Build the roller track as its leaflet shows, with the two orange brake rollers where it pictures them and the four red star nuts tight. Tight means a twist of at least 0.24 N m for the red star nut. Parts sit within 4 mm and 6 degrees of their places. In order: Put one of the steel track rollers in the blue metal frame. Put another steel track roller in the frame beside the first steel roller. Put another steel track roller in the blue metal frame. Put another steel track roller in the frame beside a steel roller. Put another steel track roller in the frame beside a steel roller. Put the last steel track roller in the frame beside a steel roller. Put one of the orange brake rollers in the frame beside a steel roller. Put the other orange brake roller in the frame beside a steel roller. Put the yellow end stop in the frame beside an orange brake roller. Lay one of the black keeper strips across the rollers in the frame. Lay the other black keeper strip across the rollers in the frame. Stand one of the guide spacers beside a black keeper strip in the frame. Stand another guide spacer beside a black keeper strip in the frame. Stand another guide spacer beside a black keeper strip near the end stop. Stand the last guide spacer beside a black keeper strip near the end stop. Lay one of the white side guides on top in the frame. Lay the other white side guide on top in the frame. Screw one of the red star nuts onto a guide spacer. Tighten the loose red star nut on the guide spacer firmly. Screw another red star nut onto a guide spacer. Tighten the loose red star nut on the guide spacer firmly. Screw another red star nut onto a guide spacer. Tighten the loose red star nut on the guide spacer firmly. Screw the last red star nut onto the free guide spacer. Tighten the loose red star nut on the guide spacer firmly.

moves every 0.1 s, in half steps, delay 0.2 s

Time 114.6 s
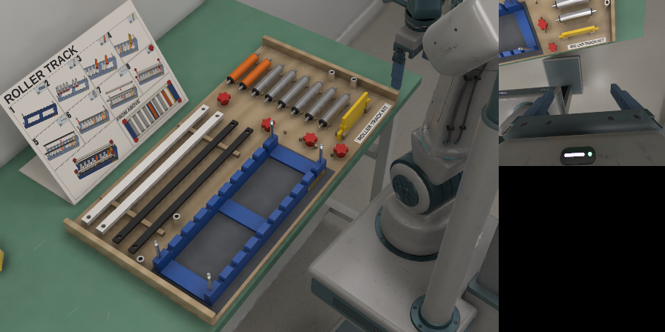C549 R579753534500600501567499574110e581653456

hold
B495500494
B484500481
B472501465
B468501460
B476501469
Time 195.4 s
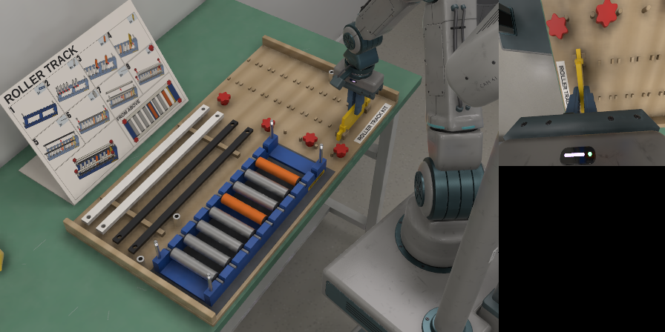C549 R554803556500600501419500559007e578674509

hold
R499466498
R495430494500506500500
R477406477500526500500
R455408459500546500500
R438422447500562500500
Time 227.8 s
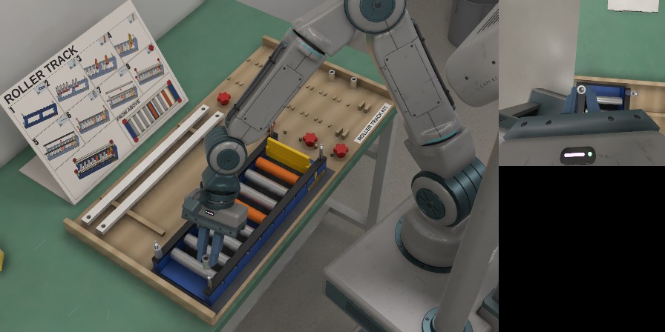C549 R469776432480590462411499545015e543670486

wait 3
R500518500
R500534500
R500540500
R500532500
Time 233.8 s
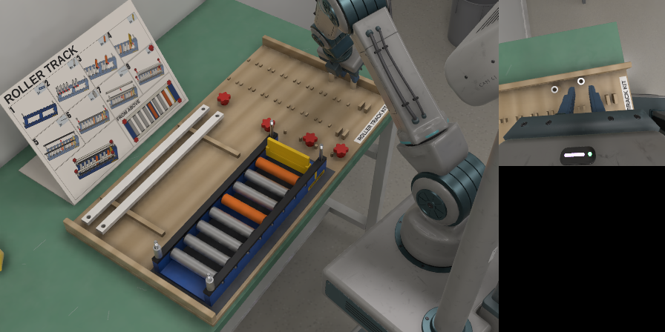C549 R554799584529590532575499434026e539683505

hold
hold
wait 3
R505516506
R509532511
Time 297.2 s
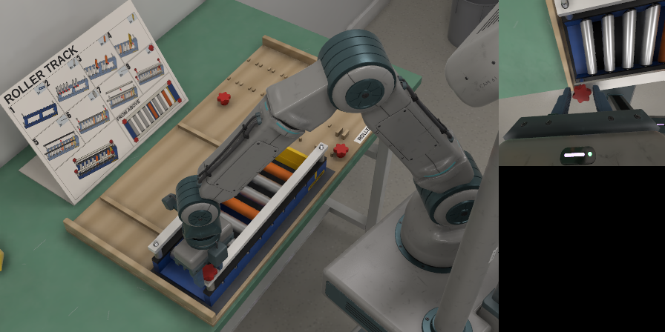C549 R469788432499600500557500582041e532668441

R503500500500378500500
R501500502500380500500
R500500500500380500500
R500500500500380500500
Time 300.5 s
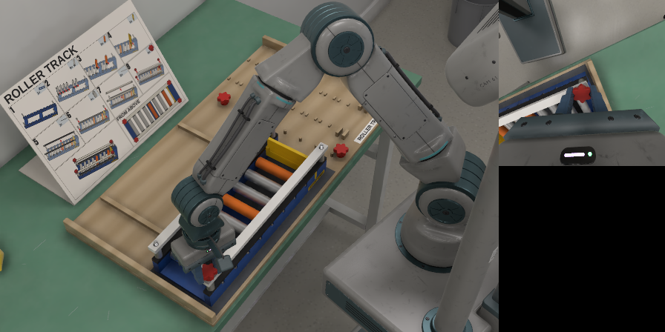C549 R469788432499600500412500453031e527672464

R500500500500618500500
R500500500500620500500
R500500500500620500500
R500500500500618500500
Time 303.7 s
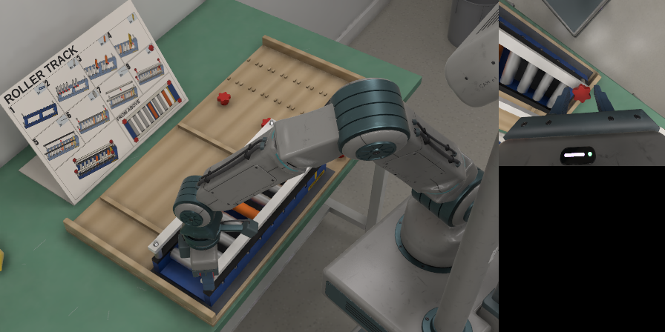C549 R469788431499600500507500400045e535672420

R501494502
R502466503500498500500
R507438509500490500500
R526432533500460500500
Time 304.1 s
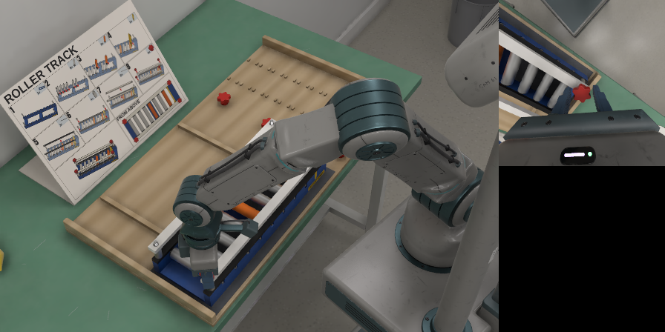C549 R469787431499600500506500400041e535672420

R545450561500428500500
R560476580500408500500
R562494583500402500500
R564504582500400500500
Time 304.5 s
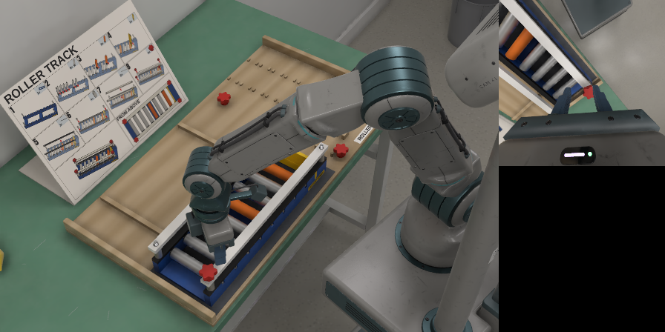C549 R475776440499600500539501408041e543665427

R562506583502400499500
R562508583502400499500
R562508583502400499500
R562508583499400498500
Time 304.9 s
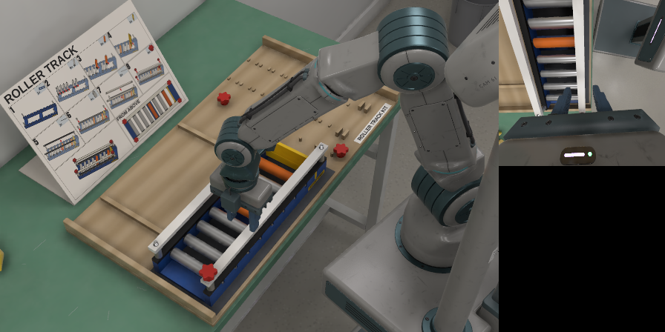C549 R488776456499600500588501453041e551659441

R562508583499400498500
R562508583500400500500
R561508582501400502500
R562506583502400499500
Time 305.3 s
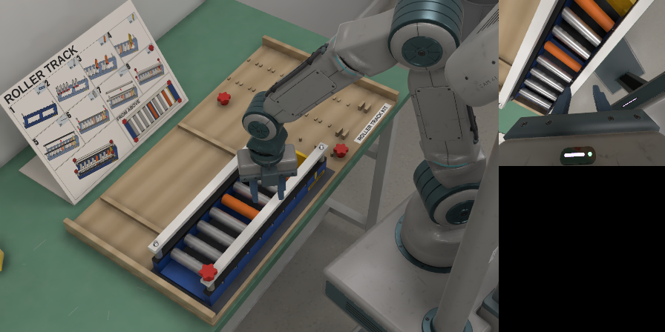C549 R500778473499600500598501520041e557657450

R562506583502398499500
R561508585502398499500
R562508583500400500500
R562508583502400499500
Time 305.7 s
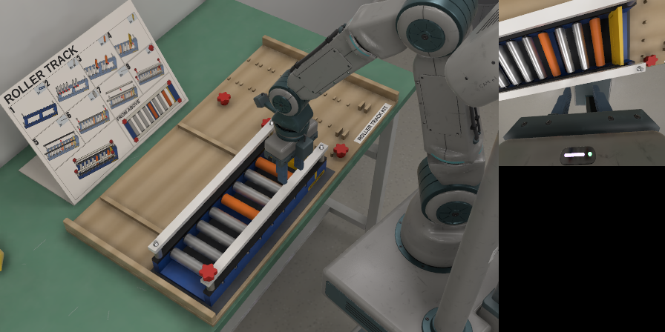C549 R513780489499600500562500578041e562656456

R562510583502400499500
R562514583502400499500e489506531
R561518585500400500500e484508538
R562528583500398500500
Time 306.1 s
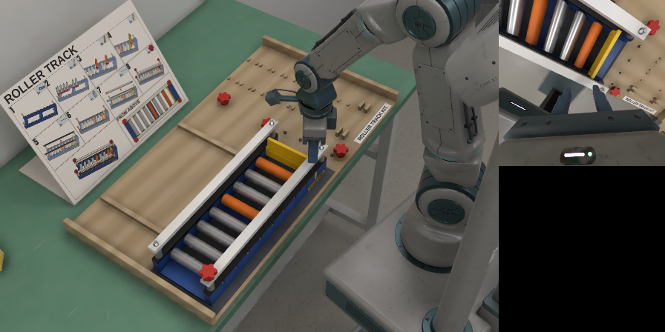C549 R526782506500600500499500600041e563656461

R562540581500400500500
R555560574503410500500
R546574563503424500500
R531576540502450499500
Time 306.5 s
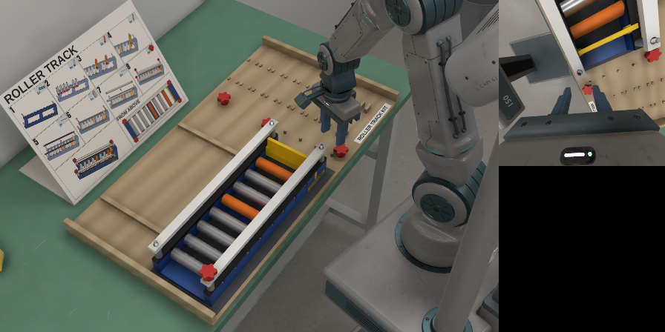C549 R538788522500600500436500577041e560659472

R515562519500474500500
R504534505
R501512502
hold
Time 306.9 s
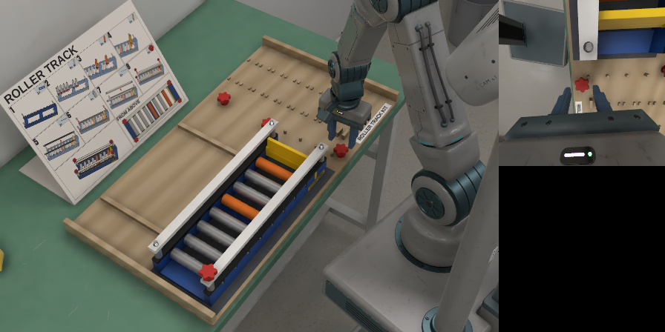C549 R543802529500600500416500554041e555665488

hold
hold
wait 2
R500518500500498500500
R499534498500496500500
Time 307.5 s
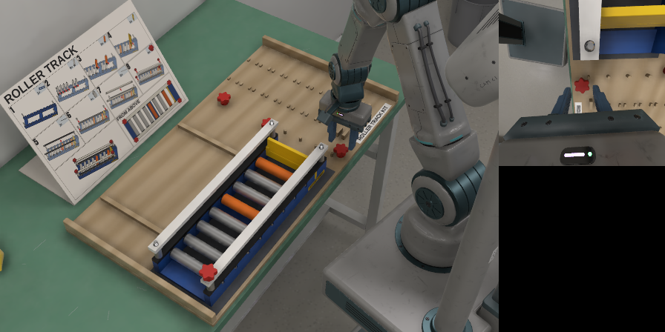C549 R544802529500600500416500554041e555666489

R499544498
R500536500
R500522500
hold
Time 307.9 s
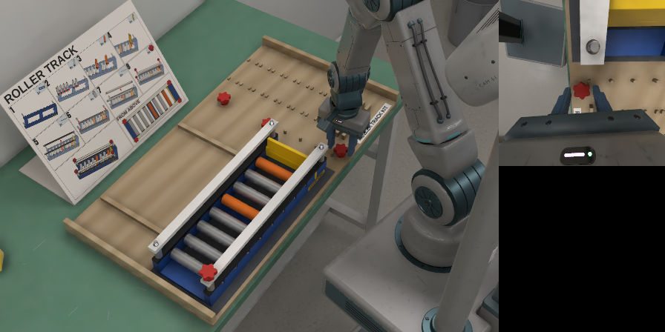C549 R543809529500600500415500552041e553669494

R500500500
R502500499500500500460
hold
R500500500
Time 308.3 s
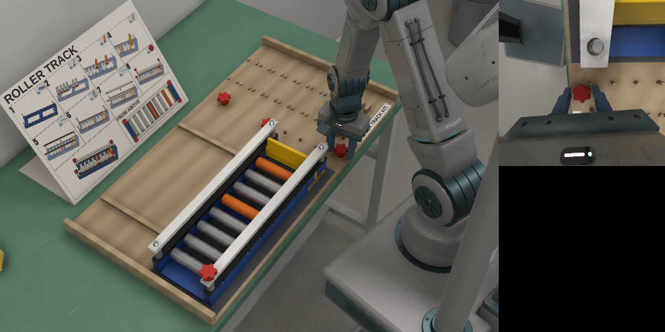C549 R543810529500600500415500552041e553671496

hold
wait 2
R499470498500496500500
R495438494500488500500
R485410484500468500500e530450418
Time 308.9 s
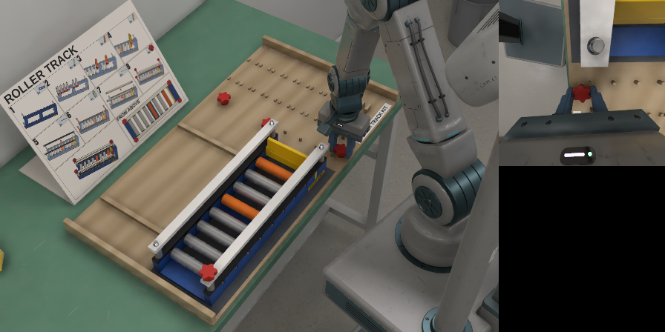C549 R543810529500600500415500552031e553671496

R476404473500446500500e538452412
R465404464500426500500
R463408458500416500500
R460414458500412500500
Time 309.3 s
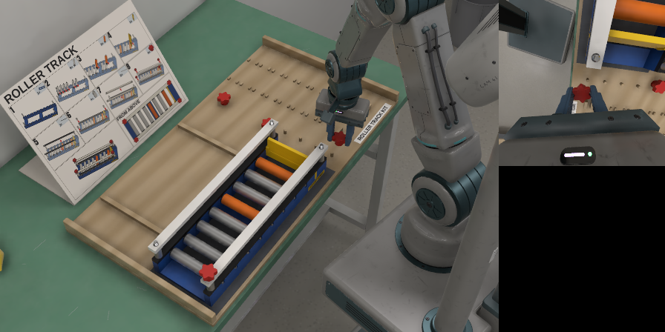C549 R541795527500600501406499534031e558662483

R461424459500416500500
R469452466499432498500
R477480477497454500500
R487498490498476501500
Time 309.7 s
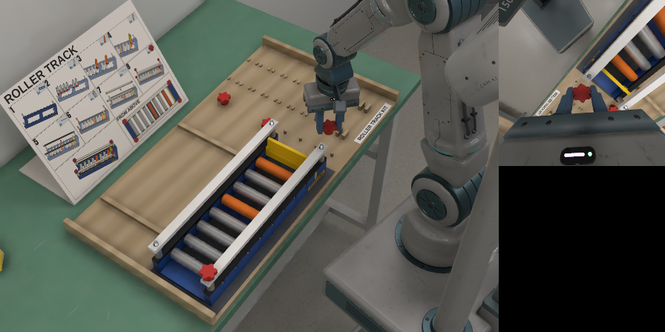C549 R533778518500600501403500476031e568656468

hold
hold
hold
hold
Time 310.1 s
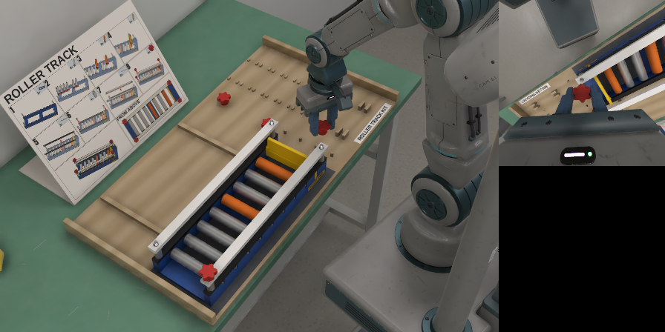C549 R530775515499600501411500455031e570655466

hold
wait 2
R500522500
R500544500
R500552500
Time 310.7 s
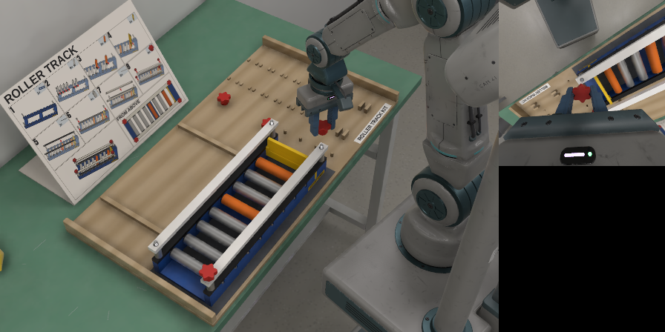C549 R530775515499600501410500456031e570655466

R500542500
R502532499
R500524500
hold
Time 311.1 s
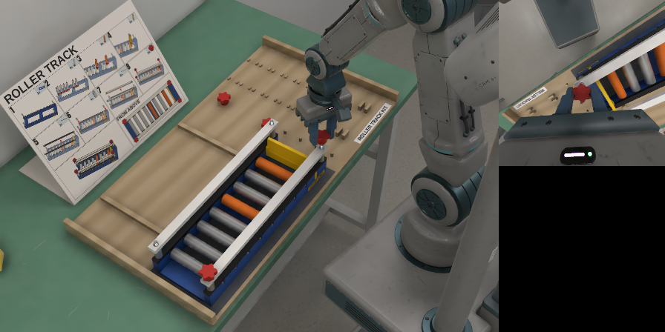C549 R530784515500600501410500456031e565657471

R501504502
hold
hold
R501504502500546500500
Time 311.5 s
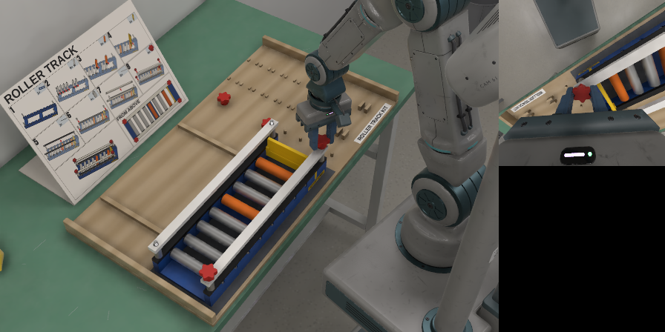C549 R530787515499600501410500456031e563658473

R501504502500590500500
R500504500500616500500
R500504500500618500500
R500504500500620500500e479502489
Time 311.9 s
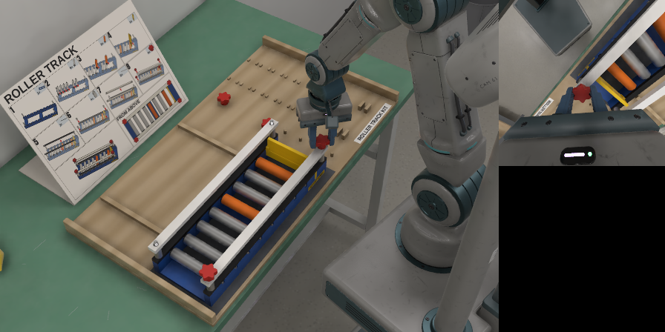C549 R530787515499600501400500492031e562658473

R500504500500620500500
R500504500500620500500
R500504500500620500500
R500504500500620500500
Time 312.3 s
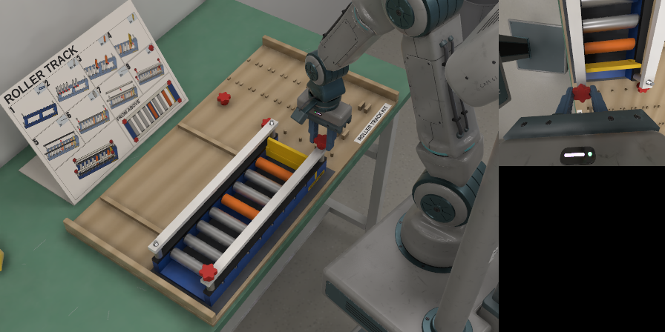C549 R530787515500600501426499567031e559658470

R500504500500620500500
R500504500500618500500
R500504500500618500500
R498504501500620500500e476506486
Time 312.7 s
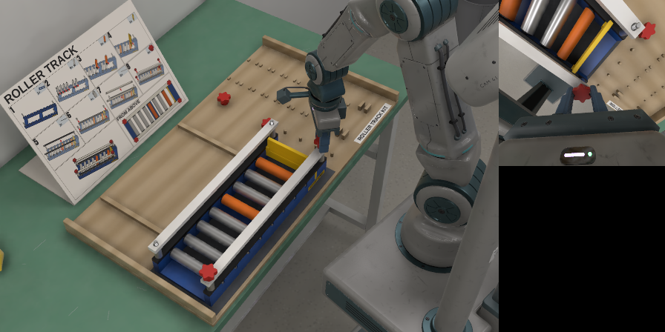C549 R530787515500600501498499600031e557658468

R498504501500620500500
R498504501500620500500
R500504503500620500500
R501502502500620500500e470508480
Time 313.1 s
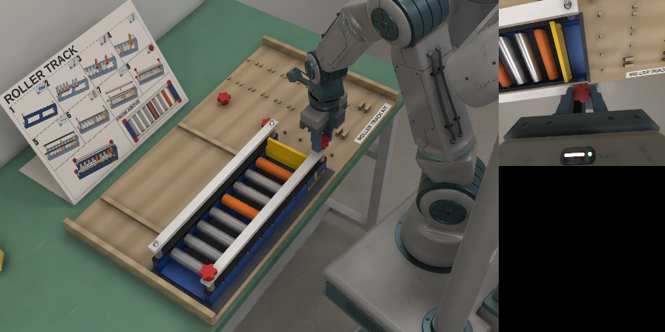C549 R530787515500600501564500577031e553659465

R501502502500618500500
R501502502500618500500
R501502502500620500500
R501502502500620500500
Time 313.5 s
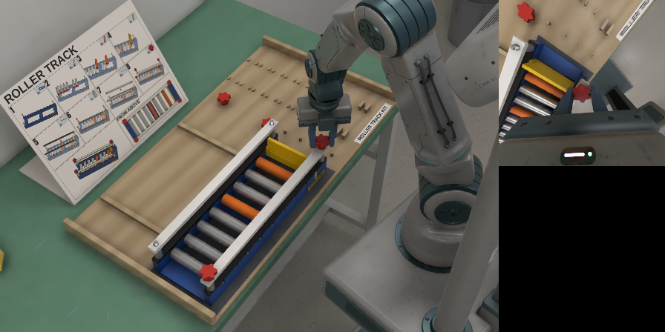C549 R530787515500600500600500497031e548660462

R501502502500620500500e458518472
R501502502500620500500
R501502502500620500500
R501502502500620500500
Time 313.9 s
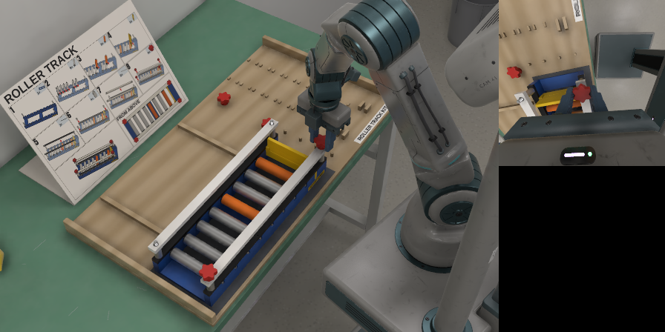C549 R530787515500600500566500425031e542663457

R501502502500620500500e443534466
R501502502500620500500
R501502502500618500500
R501502502500618500500
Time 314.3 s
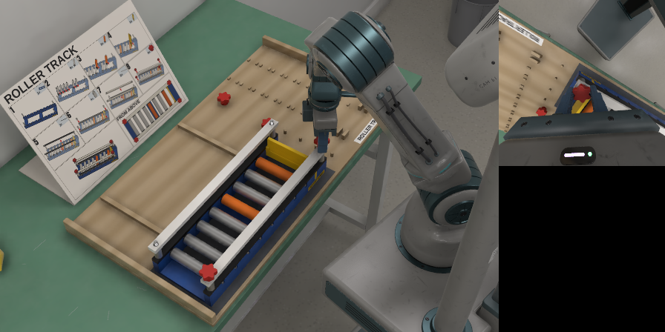C549 R530787515500600500490500400031e532668451

R501502502500620500500
R503502500500620500500
R502502499500620500500
R502502499500620500500e444560473
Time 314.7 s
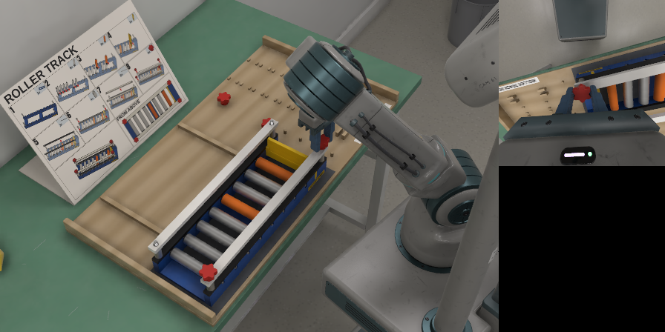C549 R530787515500600500421500439031e521676444

R500502500500612500500
R500502500500574500500
hold
hold
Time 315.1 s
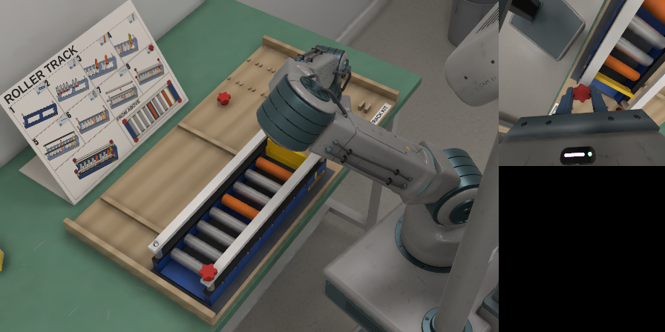C549 R530787515500600500401500511031e511687439

hold
R500502500500502500515
R500502500500502500510
R500500500
